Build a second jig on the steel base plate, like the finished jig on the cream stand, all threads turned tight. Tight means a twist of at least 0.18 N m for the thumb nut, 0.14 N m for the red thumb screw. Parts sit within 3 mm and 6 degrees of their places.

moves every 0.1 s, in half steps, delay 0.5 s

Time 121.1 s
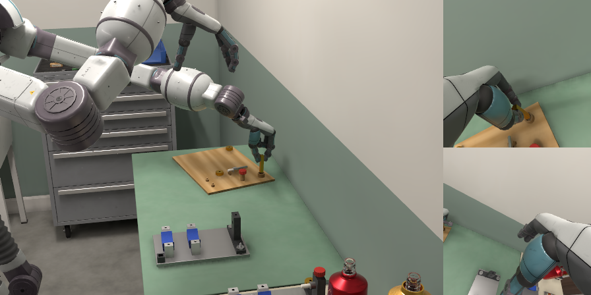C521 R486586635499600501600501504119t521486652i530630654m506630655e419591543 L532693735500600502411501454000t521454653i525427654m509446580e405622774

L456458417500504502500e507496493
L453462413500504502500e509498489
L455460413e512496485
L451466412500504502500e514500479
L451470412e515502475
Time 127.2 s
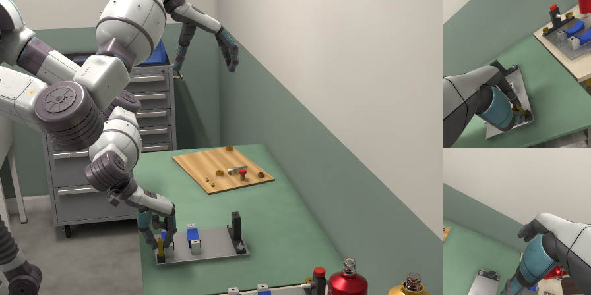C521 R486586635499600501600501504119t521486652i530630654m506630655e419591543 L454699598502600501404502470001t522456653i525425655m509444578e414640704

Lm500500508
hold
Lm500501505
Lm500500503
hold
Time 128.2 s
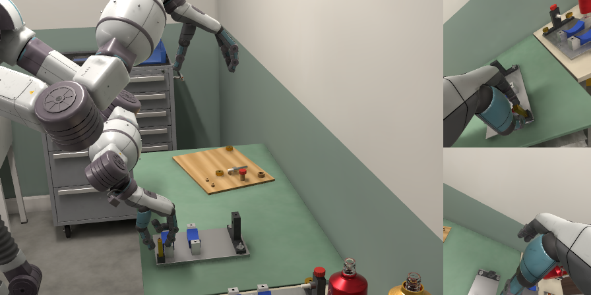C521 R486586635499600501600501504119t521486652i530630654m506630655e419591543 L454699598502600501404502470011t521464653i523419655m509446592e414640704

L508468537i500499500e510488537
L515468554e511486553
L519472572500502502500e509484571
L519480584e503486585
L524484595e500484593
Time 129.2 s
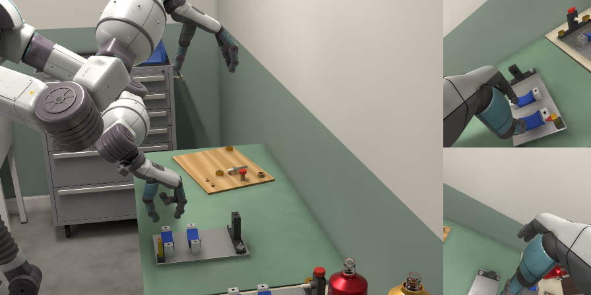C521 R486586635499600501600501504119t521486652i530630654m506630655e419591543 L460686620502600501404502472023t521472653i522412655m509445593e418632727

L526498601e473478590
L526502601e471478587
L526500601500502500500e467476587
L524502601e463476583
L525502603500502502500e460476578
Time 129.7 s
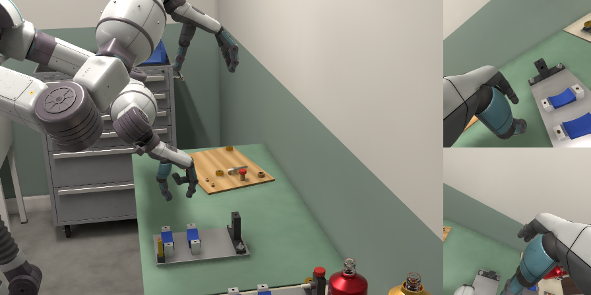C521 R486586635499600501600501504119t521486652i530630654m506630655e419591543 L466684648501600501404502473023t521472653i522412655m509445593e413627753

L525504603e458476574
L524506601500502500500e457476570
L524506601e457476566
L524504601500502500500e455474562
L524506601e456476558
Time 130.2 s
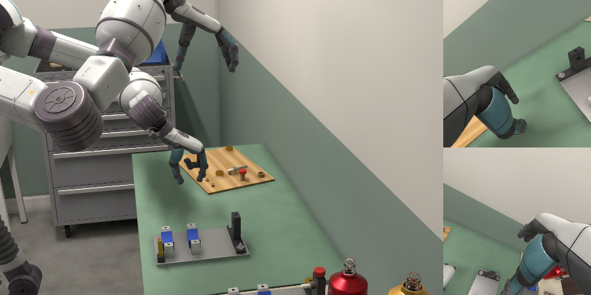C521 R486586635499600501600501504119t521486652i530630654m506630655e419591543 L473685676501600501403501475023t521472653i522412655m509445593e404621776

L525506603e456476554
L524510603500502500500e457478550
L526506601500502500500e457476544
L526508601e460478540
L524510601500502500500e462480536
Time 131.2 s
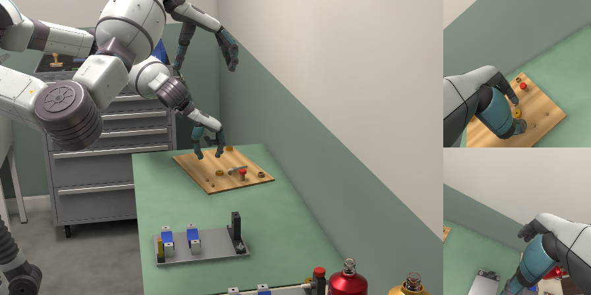C521 R486586635499600501600501504119t521486652i530630654m506630655e419591543 L487689732500600501402500478023t521472653i522412655m509445593e381608806

L526510601e480488514
L524514601e485490512
L522516599500502500500e489494509
L524512597e493494505
L525512593e498496502
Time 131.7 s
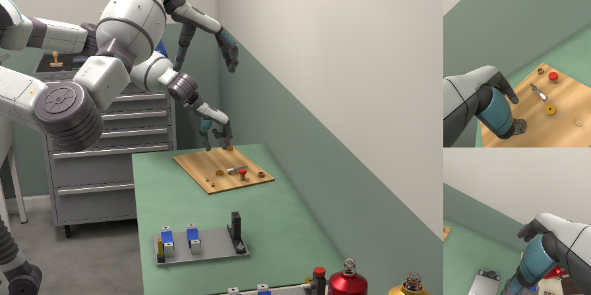C521 R486586635499600501600501504119t521486652i530630654m506630655e419591543 L494691759499600501402499480023t521472653i522412655m509445593e373604812

L520518582e502500498
L515518568
L513514552502502498500
L507518531
L503520512
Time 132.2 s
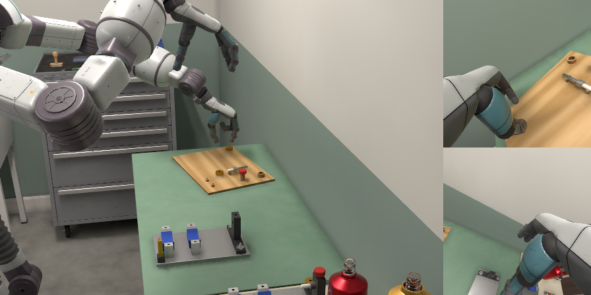C521 R486586635499600501600501504119t521486652i530630654m506630655e419591543 L500695786499600501402499481023t521472653i522412655m509445593e371602814

L502514502
L500510500
hold
hold
hold
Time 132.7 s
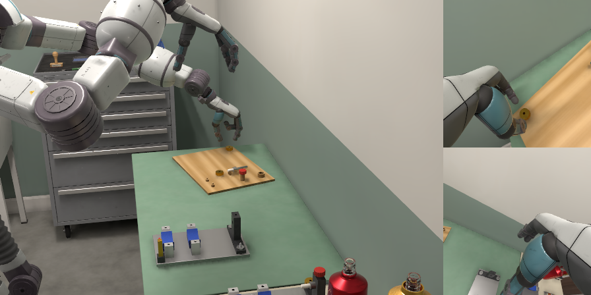C521 R486586635499600501600501504119t521486652i530630654m506630655e419591543 L503700799499600501402499482023t521472653i522412655m509445593e372603812

L502510502
L506520503498498500500
L506528501
L504528500
L500524500
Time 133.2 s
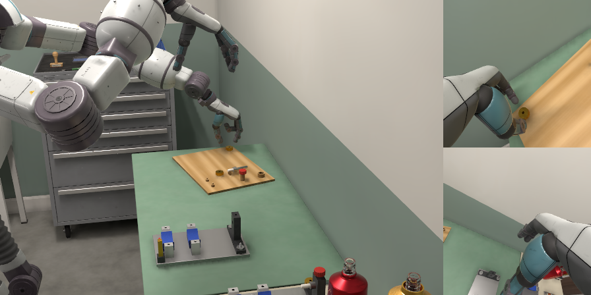C521 R486586635499600501600501504119t521486652i530630654m506630655e419591543 L503701799499600502402500482023t521472653i522412655m509445593e372604812

L500518500
L500510500
hold
hold
hold
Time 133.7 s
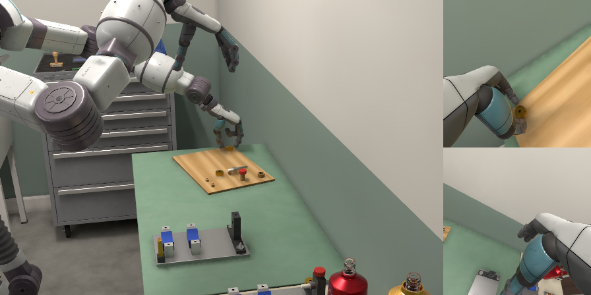C521 R486586635499600501600501504119t521486652i530630654m506630655e419591543 L504708799499600501402499481023t521472653i522412655m509445593e374607810

Lt500497500i500503500
Lt500495500i500505500
hold
Lt500496500i501506500
Lt500497500i501506500
Lt500497500i501506500
Lt500497500i501506500
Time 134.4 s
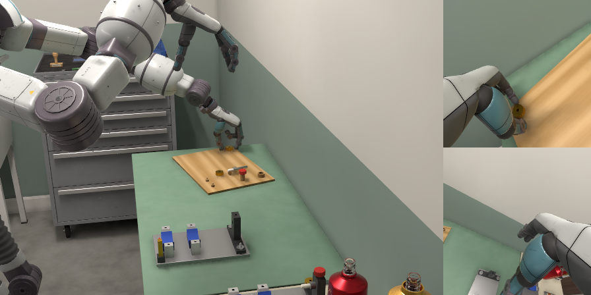C521 R486586635499600501600501504119t521486652i530630654m506630655e419591543 L504709799500600501402500481021t521471653i522413655m509445593e375608810

Lt500497500i501507499
Lt500499500i500504499
Lt500495499i501506498m500500498
Lt500492498i501509497m500501496
Lt501491498
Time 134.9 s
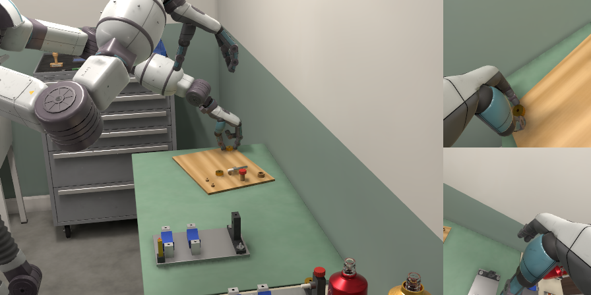C521 R486586635499600501600501504119t521486652i530630654m506630655e419591543 L504709799500600501402500481013t521466653i523419655m509445593e375608810

Lt501491498i502510498m500500496
Lm500500496
Lm500500496
Lm500500496
hold
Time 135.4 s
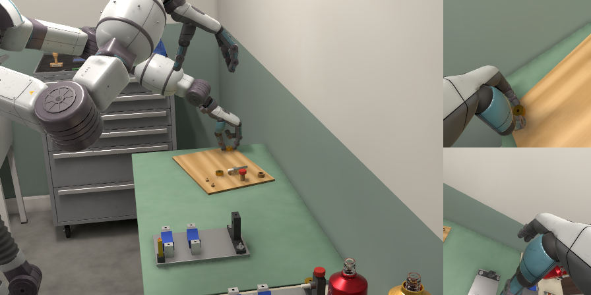C521 R486586635499600501600501504119t521486652i530630654m506630655e419591543 L504709799500600501402500481011t521465653i523421655m509446590e375608810

L498494500m500500496
L498478498
L503456492m500500497e495476512
L502442480m500499498e495470512
L501436468e495472512
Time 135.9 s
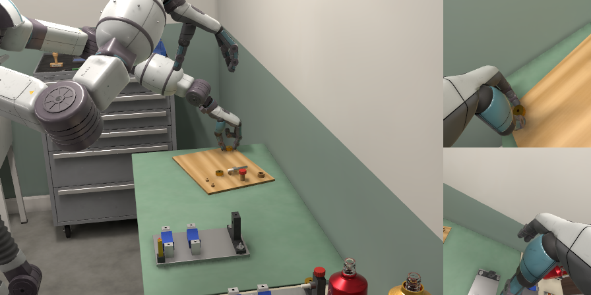C521 R486586635499600501600501504119t521486652i530630654m506630655e419591543 L504709799500600501402500481010t522465653i524422655m509446584e375608810

L501430452e495474510
L501434436e501480506
L504434424e508482501
L503442416e515486495
L503446410e519488490
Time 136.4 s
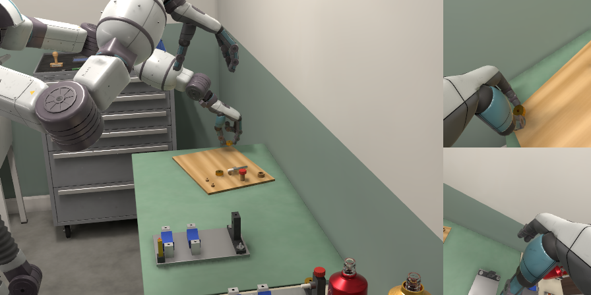C521 R486586635499600501600501504119t521486652i530630654m506630655e419591543 L504699796500600501402500481011t522465653i524422655m509445580e373602812

L504452406e526492487
L504458402e530496483
L502464402e532500479
L504462402e535500475
L502468400e539500470
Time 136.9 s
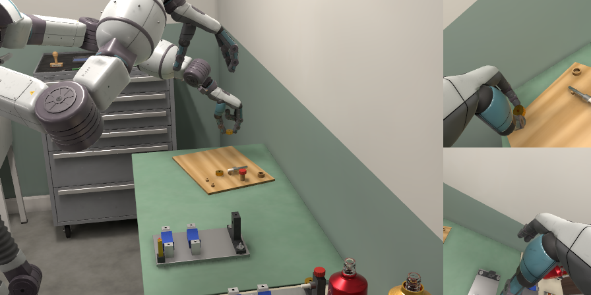C521 R486586635499600501600501504119t521486652i530630654m506630655e419591543 L504683779500600501402500481011t522465653i524422655m509445579e374599813

L501474398e544502466
L505474398e546502465
L503478398e548504461
L503482398e549506457
L505480398e549506451
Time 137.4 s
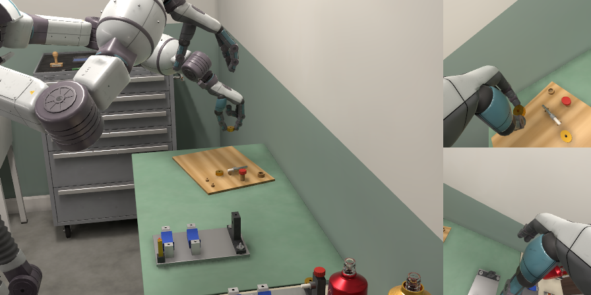C521 R486586635499600501600501504119t521486652i530630654m506630655e419591543 L505670750500600501402500481011t522465653i524422655m509445579e384598806

L503482396t502491498i500509498m500499499e550506447
L501486396e550506443
L501490396e550506441
L503492396e549506437
L503496394e547508431
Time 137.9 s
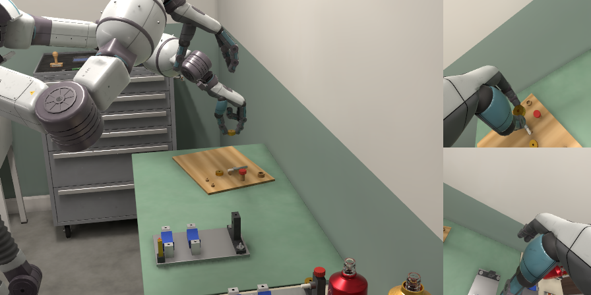C521 R486586635499600501600501504119t521486652i530630654m506630655e419591543 L506665725500600501402500481011t522465653i524422655m509445579e395599798

L503496394e546508428
L503500396e544508426
L503502396e542510424
L503502396e538510420
L503510396e535510417
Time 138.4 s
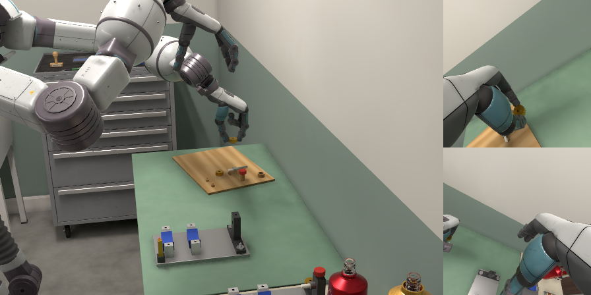C521 R486586635499600501600501504119t521486652i530630654m506630655e419591543 L506661696499600501402500481011t523465653i523422655m509444578e408600782

L501514396e531512415
L501516396e527514412
L503522398e523514410
L502528400e517516409
L502536404500502498500e513520409
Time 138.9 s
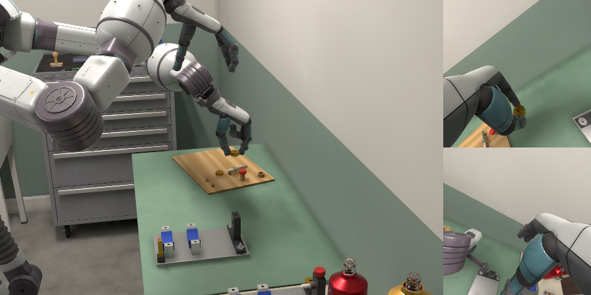C521 R486586635499600501600501504119t521486652i530630654m506630655e419591543 L507662664499600501402499481011t523465653i523422655m509444578e422603756

L502542406e507522410
L501552412t499491498e503526412
L500562418e497528415
L499572434e492532425
L501574450e488534438
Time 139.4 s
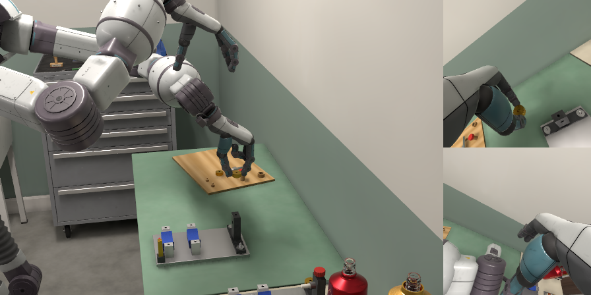C521 R486586635499600501600501504119t521486652i530630654m506630655e419591543 L508668636499600501402499481011t523465653i523422655m509444578e428607731

L501570468e486534456
L500564484e487530470
L501548494e490522483
L500534498e493516491
L498524500
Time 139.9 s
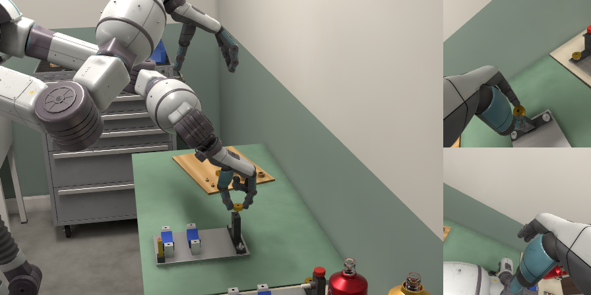C521 R486586635499600501600501504119t521486652i530630654m506630655e419591543 L508684614499600502402499482011t522464653i523422655m509444578e427615709

L500514500
hold
hold
hold
hold
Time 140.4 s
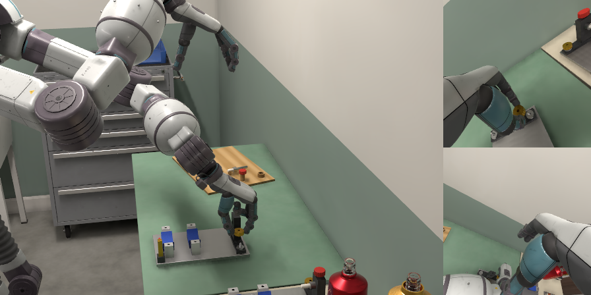C521 R486586635499600501600501504119t521486652i530630654m506630655e419591543 L508698611499600501402500482011t522464653i523421655m509444578e424621703

L500504498
L502506496
L503508494
L503508492
L503508492
L503508494
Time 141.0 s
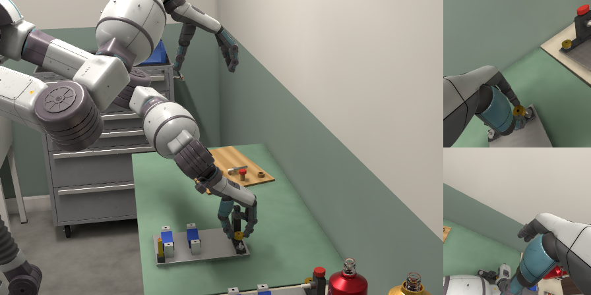C521 R486586635499600501600501504119t521486652i530630654m506630655e419591543 L508699611500600501402500482011t522464653i523421655m509444578e424621703

L500510498
L500512500
L500512500
L500510500
hold
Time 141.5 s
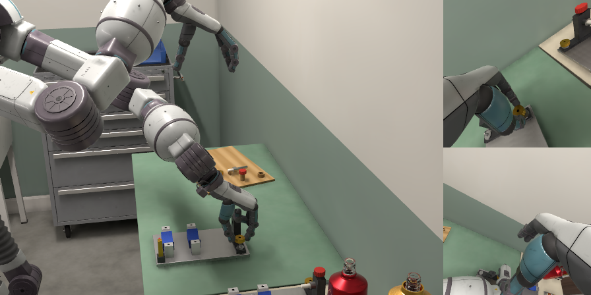C521 R486586635499600501600501504119t521486652i530630654m506630655e419591543 L509701609500600501402500482011t522464653i523421655m509444578e423622700

L500498500
hold
hold
hold
L498500500
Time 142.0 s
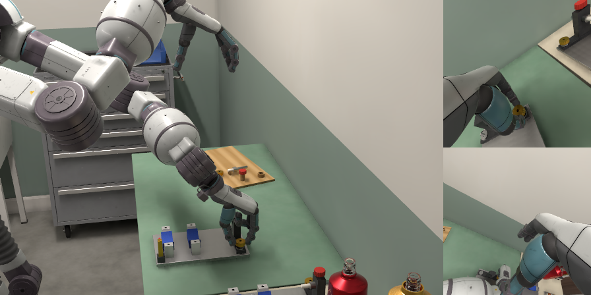C521 R486586635499600501600501504119t521486652i530630654m506630655e419591543 L509704609500600501402500482011t522464653i523421655m509444578e423623699

hold
Lt501493498i501508498m500500501
Lt500503500i500498500m500500502
Lt500505500i500495500m500500503
Lm500500504
hold
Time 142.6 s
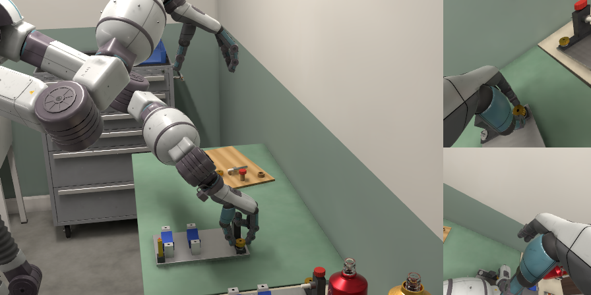C521 R486586635499600501600501504119t521486652i530630654m506630655e419591543 L509704609500600501402500482011t522464653i523421656m509444578e423623699

Lm500500503
hold
Lt500497500i500504500
Lt501491499i501510499m500500501
Lt501486498i501514498m500500501
Lt498487498i502514497
Lm500500501
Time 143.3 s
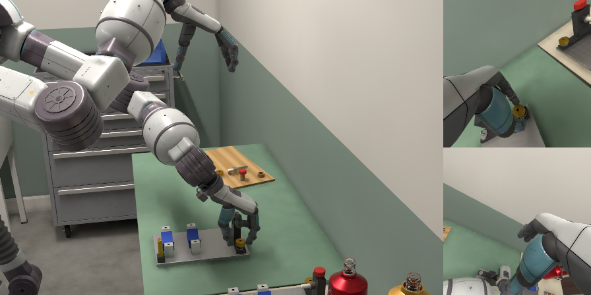C521 R486586635499600501600501504119t521486652i530630654m506630655e419591543 L509704609500600501402500482018t521469653i523416656m509444584e423623699

Lt497489498i504513497
Lt496488497i505513496m500500501
Lt495487497i506514496
Lt496486497i506515496
Lt497485498i505515497
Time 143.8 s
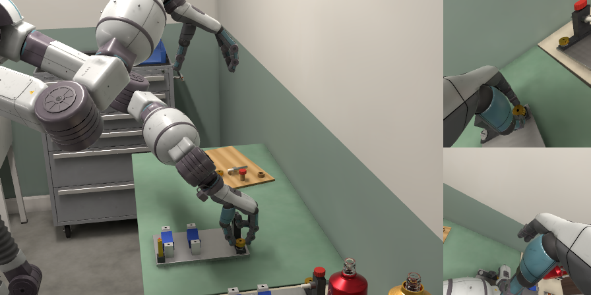C521 R486586635499600501600501504119t521486652i530630654m506630655e419591543 L509704608500600501402500482010t520463653i523421656m509444585e423623699

Lt498484499i503516497
Li500515497
Lt496497500i502504499m500500501
Lt496501500i504500500
Lt495503500i504499500
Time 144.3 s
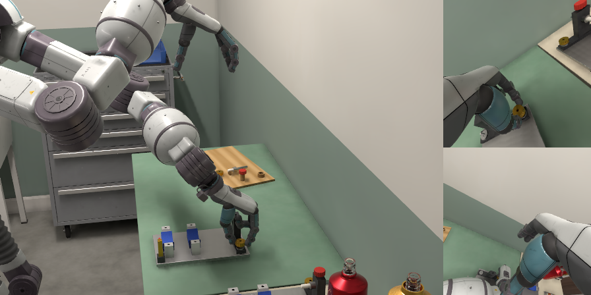C521 R486586635499600501600501504119t521486652i530630654m506630655e419591543 L509704608500600501402500482006t511460653i534424656m509444586e423623699

Lt499505500i501496500
Lt506508500i494492500
Lt514509500i487491500
Lt517508500i484493500
Lt512503499i488498499
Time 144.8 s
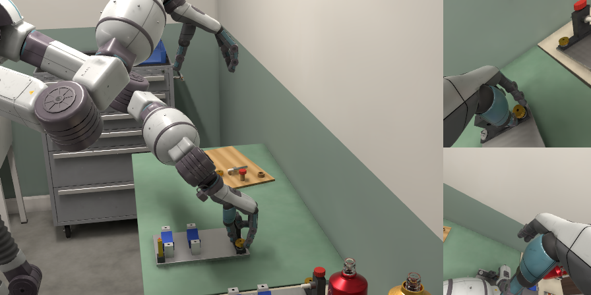C521 R486586635499600501600501504119t521486652i530630654m506630655e419591543 L509704609500600501402500482001t503457653i541427656m509444587e423623699

Lt507495499i495506499
Lt503489498i499512498
Lt502487498i501514498
Lt499489498i502513497
Lt497489498i503513497
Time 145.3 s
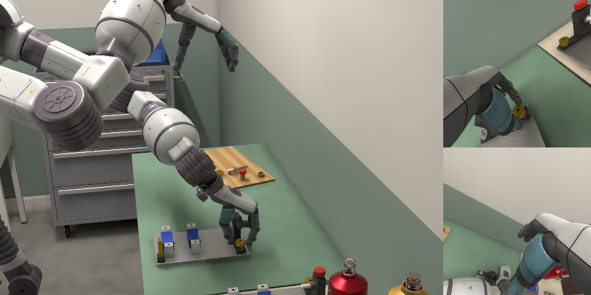C521 R486586635499600501600501504119t521486652i530630654m506630655e419591543 L509704609500600501402500482016t519467653i525417656m509444587e423623699

Lt497488497i505513496
Lt496487497i506513496
Lt496486497i506514496
Lt496485498i504515496
R500500500 Lt498485499i503516497
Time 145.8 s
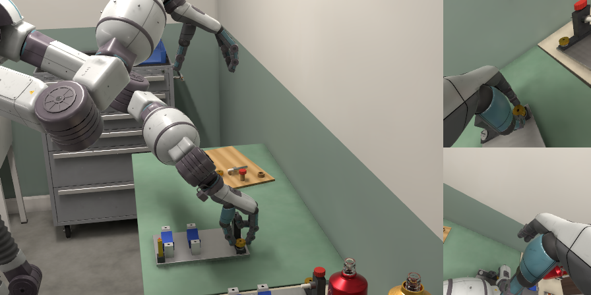C521 R486586635499600501600501504119t521486652i530630654m506630655e419591543 L509704609500600501402500482011t520464653i524421656m509444587e423623699

Lt499485499i501515497
Li500514497
Lt496499500i503502500
Lt495503500i504499500
Lt497504500i502497499
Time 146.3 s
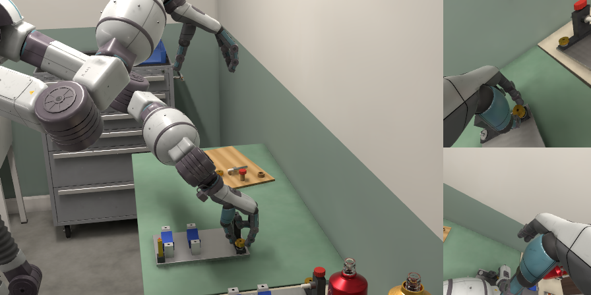C521 R486586635499600501600501504119t521486652i530630654m506630655e419591543 L509704608500600501402500482004t509459653i535425656m509444587e423623699

Lt503507500i497493499
Lt511510500i490491500
Lt517510500i485491500
Lt515506500i487496500
Lt509498499i492502499
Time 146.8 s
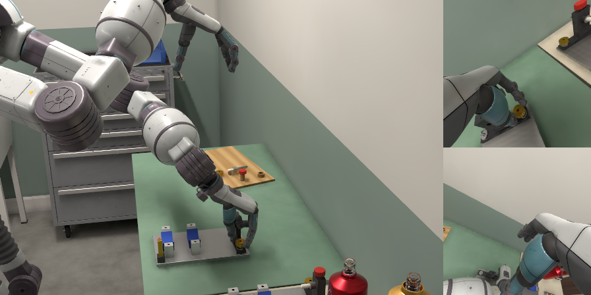C521 R486586635499600501600501504119t521486652i530630654m506630655e419591543 L509704609500600501402500482001t502458653i541427656m509444587e423623699

Lt504490498i498510498
Lt502486498i500513498
Lt499488498i502513498
Lt498489498
Lt497488497i504513497
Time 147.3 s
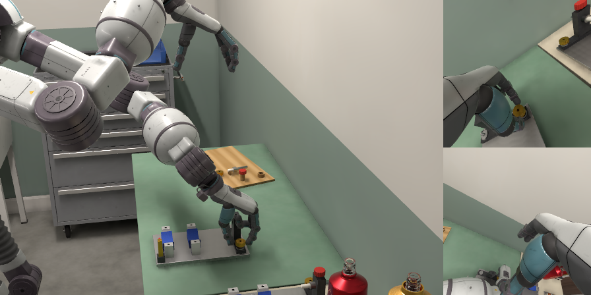C521 R486586635499600501600501504119t521486652i530630654m506630655e419591543 L509704609500600501402500482016t520468653i525417655m509444587e423623699

Lt496488497i505513496
Lt496487497i506514496
Lt496486498i505514497
Lt498485498i504515497
Lt499485499i502515497
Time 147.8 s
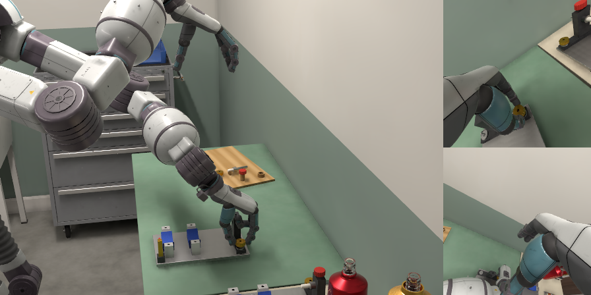C521 R486586635499600501600501504119t521486652i530630654m506630655e419591543 L509703608500600501402500482010t519463653i525421656m509444587e423623699

Lt501486499i500514497
Lt496498500i502503499
Lt495501500i504499500
Lt496503500
Lt500505500i500495500
